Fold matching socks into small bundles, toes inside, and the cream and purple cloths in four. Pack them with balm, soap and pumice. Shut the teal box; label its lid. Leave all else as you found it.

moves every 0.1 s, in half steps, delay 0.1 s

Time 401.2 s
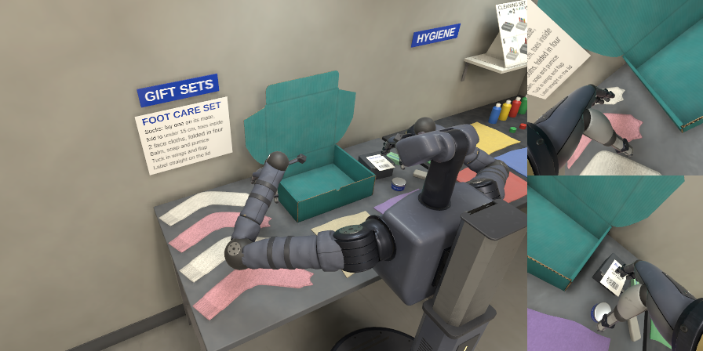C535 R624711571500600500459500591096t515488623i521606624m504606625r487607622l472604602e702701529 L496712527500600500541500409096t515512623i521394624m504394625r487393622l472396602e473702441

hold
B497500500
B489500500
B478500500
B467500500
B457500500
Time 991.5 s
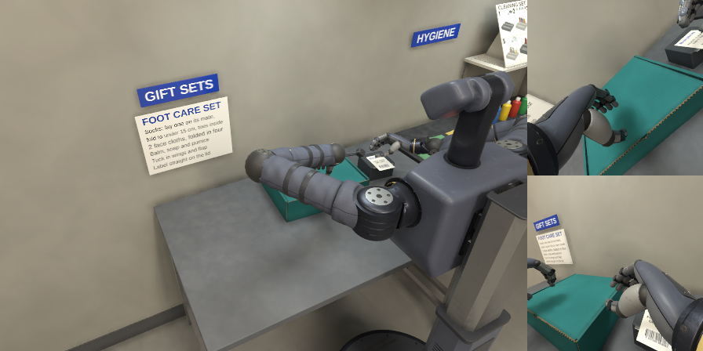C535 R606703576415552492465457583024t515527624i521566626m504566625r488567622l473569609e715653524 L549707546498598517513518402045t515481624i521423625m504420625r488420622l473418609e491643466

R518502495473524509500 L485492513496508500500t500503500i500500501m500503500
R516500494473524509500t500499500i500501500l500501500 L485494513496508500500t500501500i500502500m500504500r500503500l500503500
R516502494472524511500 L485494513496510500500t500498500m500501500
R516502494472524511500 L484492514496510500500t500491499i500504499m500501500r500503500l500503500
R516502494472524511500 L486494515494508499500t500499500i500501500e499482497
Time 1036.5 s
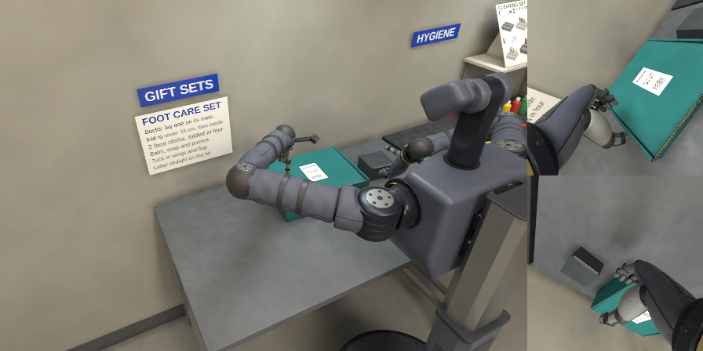C535 R613703560464522591508598480080t515500625i521594626m504594626r487594622l473596607e701656534 L513695543500600504498504400058t515490624i521417625m504417625r487416622l473415609e479639444

L483490454504490500500t500506500i500494500m500494500r500494500l500495499
L483490454504490500500t501503500i500497500m500497500r500497500l500498500
L483490454504492500500t501506500i500494500m500494500r500494500l500495498
L483490454504492502500t500503500i500497500m500497500r500497500l500497499e493494450
L484492456504492502500t500506500i500494500m500494500r500494500l499494498
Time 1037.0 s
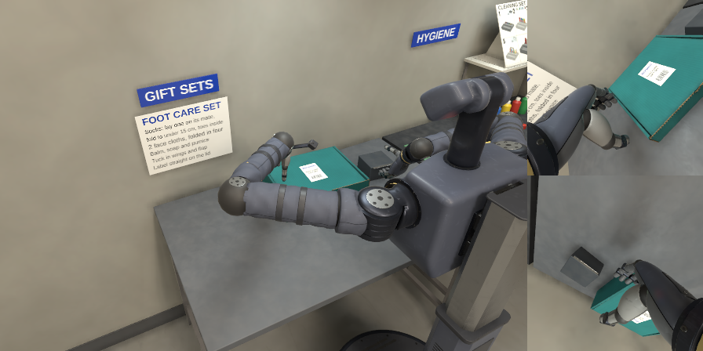C535 R613703560464522591508598480080t515500625i521594626m504594626r487594622l473596607e701656534 L508692530499600509507509401071t515496624i521410626m504410625r487409622l473410609e475640429

L484494459503492499500t500504500i499497500m500497500r500497500
L487496463503492499500t500505500i499496500m500495500r500495500l499495498
L489496468503494499500i500497500
L489498472502496501500t500503500i500497500m500497500r500497500l500497498
L492498476502496501500t500503500i500498500m500498500r500498500l500498499
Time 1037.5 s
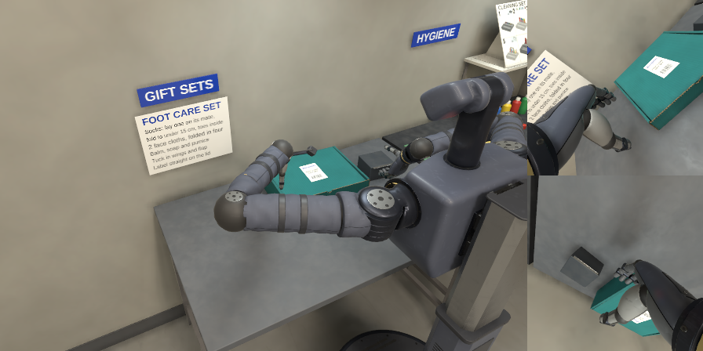C535 R613703560464522591508598480080t515500625i521594626m504594626r487594622l473596607e701656534 L504690519498599512514512402085t515503624i521403626m504403625r487402622l472403606e474641416

L494500481t500502500m500498500
L495500487500498500500
L496500494500498500500
hold
L500500500
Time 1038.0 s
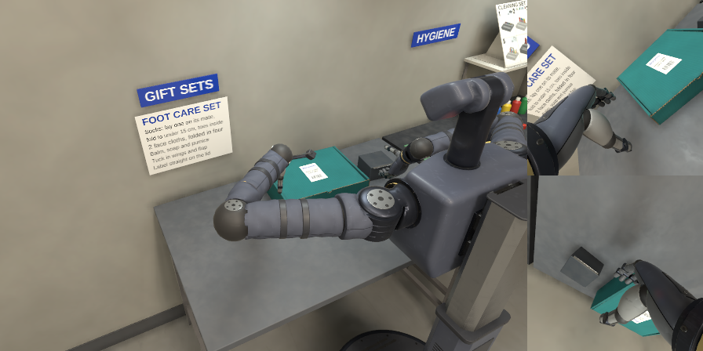C535 R613703560464522591508598480080t515500625i521594626m504594626r487594622l473596607e701656534 L502690515498599513517513402090t515506624i521401626m504401625r487401622l472401605e475642410

hold
Rt500499500m500501500r500501500
R508496502502500501500
R517490506504502502500t500498500i500502500m500502500r500502500l500501499
R527486509
R532482511504502500500t501498500i500502500m500503500r500502500l499502499
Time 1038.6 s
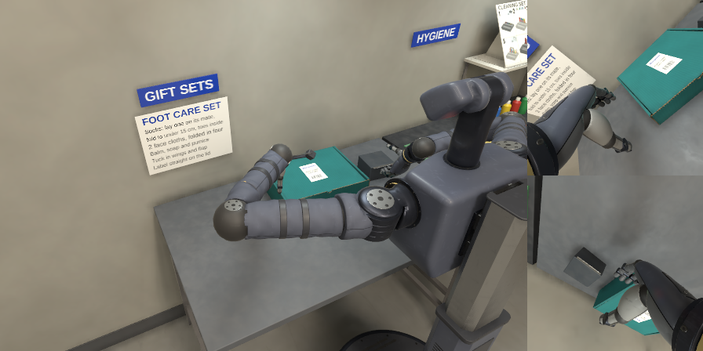C535 R616702561465520591507598481082t514498625i521595626m504595626r487596622l473596606e703656533 L502690515498599513517513402090t515506624i521401626m504401625r487401622l472401605e475642410

R534480512504502500500i500501500r500502500
R535480515504502502500t500498500i500502500m500502500r500503500l500502499
R535480515504502502500
R536480513504502502500t500498500i500502500m500502500r500502500l500502499
R536480513504502502500
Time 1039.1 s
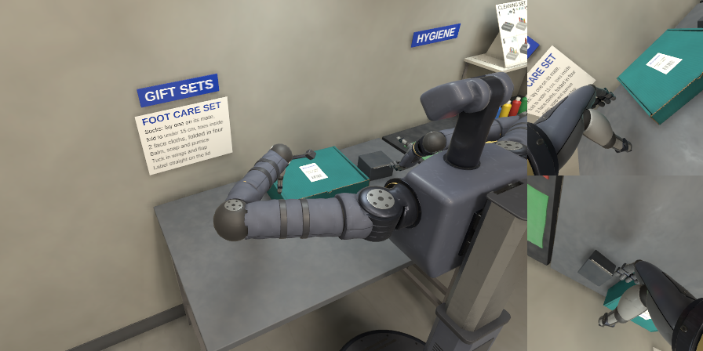C535 R626696565466517593506599484088t515495625i521598626m504598626r487599622l472599605e713652526 L502690515498599513517513402090t515506624i521401626m504401625r487401622l472401605e474642410

R534482512504502500500t500498500i500502500m500502500r500502500
R527484509504500500500t500499500i500501500l500501500
R519488507
R509494504
R504500502500502500500
